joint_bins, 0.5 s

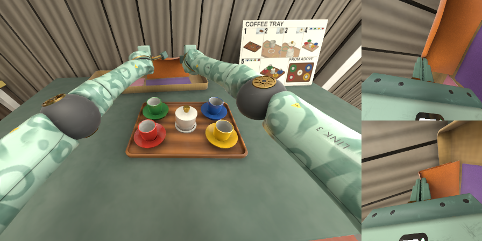R joints 114 -3 -107 23 -152 29 -23, 946 -105 119, 97 0 -23, -23 0 -97, 2. L joints 108 -4 -75 23 23 -34 -18, 942 88 123, 97 -1 -22, -22 -1 -97, 2. Torso joints 97. Base. Head -6 46. Camera 272 -7 344, 69 -7 -72, -10 -100 0

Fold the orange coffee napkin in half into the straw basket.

146 152 127 184 182 181 68 9 123 151 151 186 196 50 99 8 128 128 128 128 128 128
